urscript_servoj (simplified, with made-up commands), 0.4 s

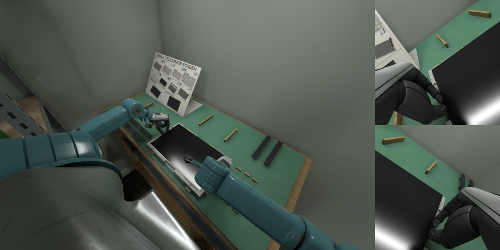R joints 61 -12 -90 88 16 -96 101, 391 160 45, 3 13 -99, 100 -8 1, 0, tips 13 39 124, 16 58 124, 7 43 73. L joints -20 52 27 106 63 -57 2, 390 491 41, 1 -13 -99, -100 -7 0, 0, tips 13 -38 124, 16 -58 125, 7 -44 73. Torso joints 314. Base. Head 45 43. Camera 124 58 555, 52 51 -69, 71 -71 0
right: servoj([1.0604, -0.2085, -1.5695, 1.5343, 0.2720, -1.6833, 1.7629])
right: rq_move(255)
right: set_thumb([0.013, 0.039, 0.124])
right: set_index([0.016, 0.058, 0.124])
right: set_middle([0.007, 0.043, 0.073])
left: servoj([-0.3562, 0.9117, 0.4784, 1.8562, 1.1023, -0.9935, 0.0390])
left: rq_move(255)
left: set_thumb([0.013, -0.038, 0.124])
left: set_index([0.016, -0.058, 0.125])
left: set_middle([0.007, -0.044, 0.073])
set_torso([0.314])
set_base([0.000, 0.000, 0.0000])
set_head([0.7828, 0.7555])

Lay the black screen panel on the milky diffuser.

right: servoj([1.0459, -0.2157, -1.5579, 1.5093, 0.2993, -1.6605, 1.7478])
right: set_thumb([0.016, 0.040, 0.123])
right: set_index([0.017, 0.054, 0.124])
right: set_middle([0.007, 0.043, 0.070])
left: servoj([-0.3477, 0.9249, 0.4597, 1.8485, 1.1140, -1.0141, 0.0492])
left: set_thumb([0.015, -0.036, 0.124])
left: set_index([0.016, -0.057, 0.125])
set_base([0.000, 0.000, 0.0003])
